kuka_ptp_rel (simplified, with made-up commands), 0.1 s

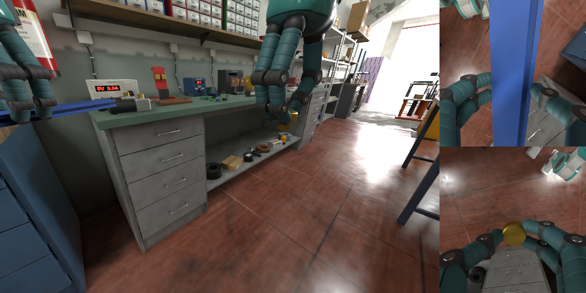R joints 93 50 -60 109 -85 99 134, 417 -92 1015, 1 0 -100, -57 82 -1, 20, tips 0 -19 145, 12 19 146, -12 18 146. L joints 78 78 -51 114 -81 97 128, 416 277 1016, 0 -2 -100, 29 96 -2, 42, tips 0 29 145, 12 -30 146, -12 -30 146. Torso joints 471. Base. Head 0 24. Camera 199 0 1056, 91 0 -40, 0 -100 0

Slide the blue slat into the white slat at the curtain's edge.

R: PTP_REL {A1 -0.01, A2 0.11, A3 0.05, A4 0.22, A5 0.04, A6 -0.01, A7 0.11}
R: GRIP(5.1)
L: PTP_REL {A1 0.03, A2 0.06, A3 0.04, A4 0.19, A5 0.05, A6 0.01, A7 0.15}
L: GRIP(27.7)
SET_base({forward 32.3, left 2.5, turn_left -1.97})
